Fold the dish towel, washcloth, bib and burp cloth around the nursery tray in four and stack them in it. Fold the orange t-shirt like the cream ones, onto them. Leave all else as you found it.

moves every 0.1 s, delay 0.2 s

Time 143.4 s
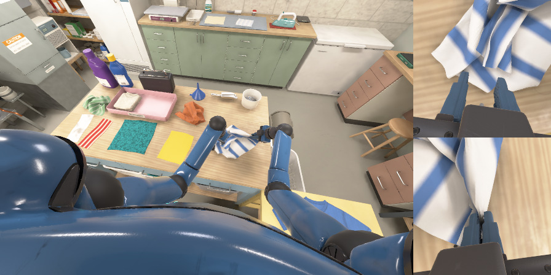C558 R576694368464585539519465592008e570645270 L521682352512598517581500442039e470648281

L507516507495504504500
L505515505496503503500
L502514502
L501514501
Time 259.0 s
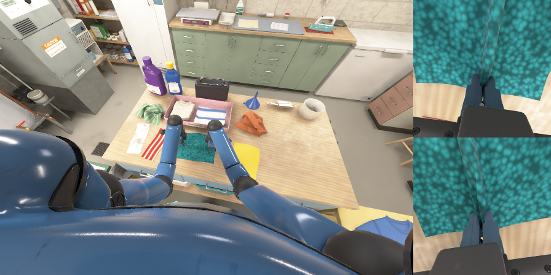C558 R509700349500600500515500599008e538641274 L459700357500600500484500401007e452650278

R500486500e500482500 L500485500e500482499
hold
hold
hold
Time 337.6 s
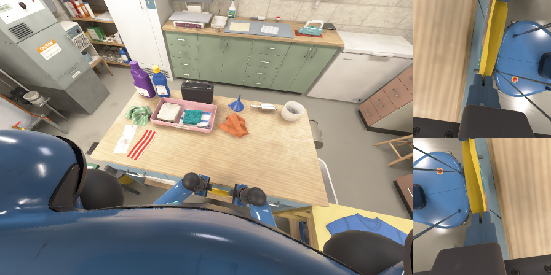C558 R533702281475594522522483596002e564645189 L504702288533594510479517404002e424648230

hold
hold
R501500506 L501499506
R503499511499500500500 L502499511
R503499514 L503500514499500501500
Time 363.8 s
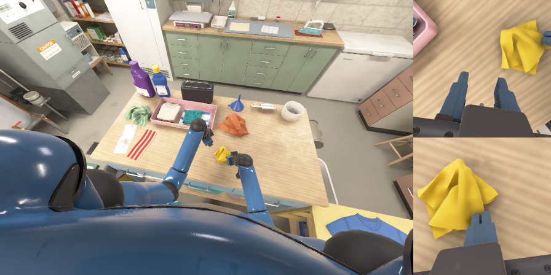C558 R538709337487588546596500527002e555655230 L504686353524595520544508410042e458653271

R501484500 L502497497502500495500
R502484500 L502496497502500495500
R502483500 L502496496501501496500
R502482500 L502495496501501495500
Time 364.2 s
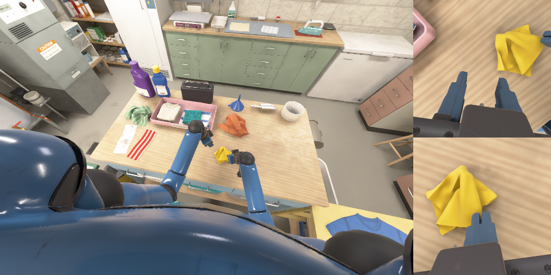C558 R539703337487588546596500527002e555655231 L505685352530593522544507410042e457653268

R502482500 L502495497502501494504
R502481501 L502495496502501494500
R502480501 L502495495502500495505
R503480501501501500500 L503495496502500494500
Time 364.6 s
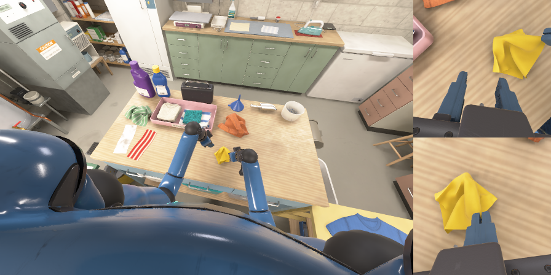C558 R540693337487588546596500527002e555655231 L506683350539589524543505410043e455654265

R504480502 L503495496502501494500
R504479503501501501500 L502495495502501494500
R504478504 L502495495502501494503
R505479504501501500500 L503494495502501494500
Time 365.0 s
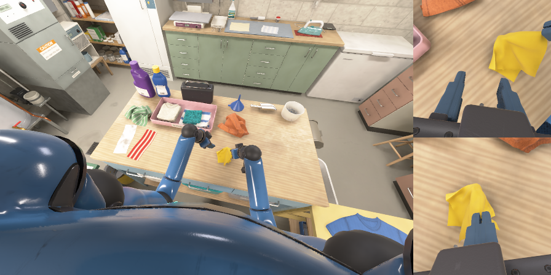C558 R541685338487587548597500526002e555655233 L507681348546585526543505410047e453655261

R505479504 L503494496502500494500
R505479505501501500500 L502495496502500494500
R505479506 L502494495502501493500
R506479506501501500500 L503494495502501493500
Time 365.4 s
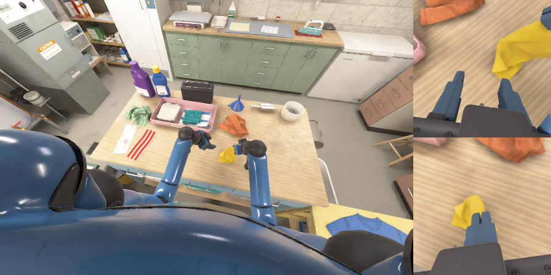C558 R544676340487586549597500525002e555655237 L508678346554580528542504409050e452655257

R505479505501502500500 L503495496502501494504
R504479505 L502494496502501494500
R504479505501501500500 L502494495502501494505
R504480505502501501500 L502495495502501494500
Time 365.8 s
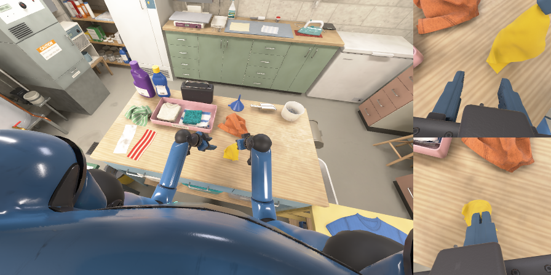C558 R546666342488586550597500523002e555654243 L509676344562573530541502409050e450655253

R503480505503501501500 L502495496502500494500
R503480504502501500500 L502495496502500494500
R502481504502502500500 L502495496502501495500
R502482504503502501500 L502494496502501495500
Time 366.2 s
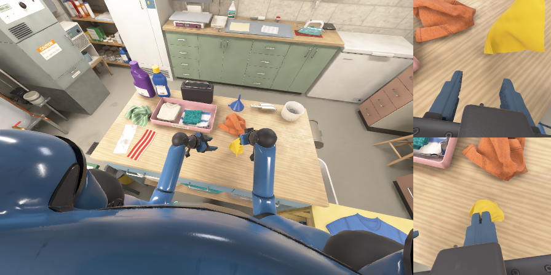C558 R547658344488584553598500522002e555653247 L510674342568566531541501409055e449655249

R502483504503501501500 L502495496502500495503
R502484504502501500500 L502496496502500495500
R502484503502501500500 L502496497501501496504
R501486503502501500500 L501496497501501496500
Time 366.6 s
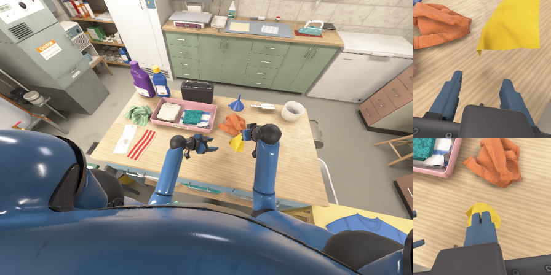C558 R548649346489582557598500519002e555653251 L511671340574559533540501408059e448655246

R501487503502501500500 L501496497501500496500
R501488502502501501500 L501497497501500497500
R501490502 L501497497501501497500
R500494501
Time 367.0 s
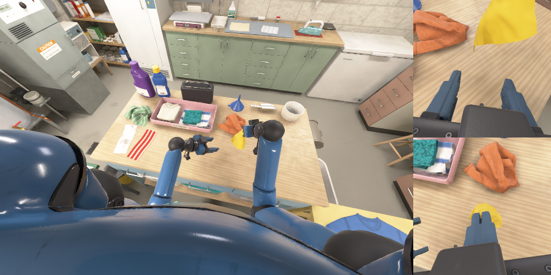C558 R549644347489580559598500518002e555652254 L512670339577555533539500408059e448655244

hold
R500500500
hold
hold
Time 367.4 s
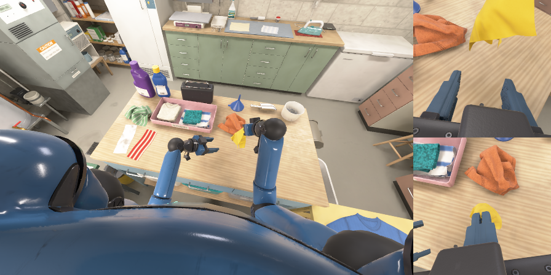C558 R549643348489580559598500518002e555651256 L512669339578554533539500408059e448655243

hold
hold
hold
hold
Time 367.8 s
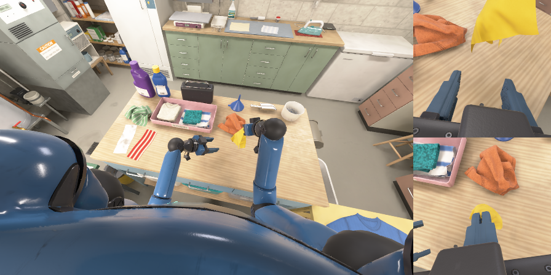C558 R549643348489580559598500518002e555651256 L512669339578554533539500408059e448655244

hold
hold
hold
hold
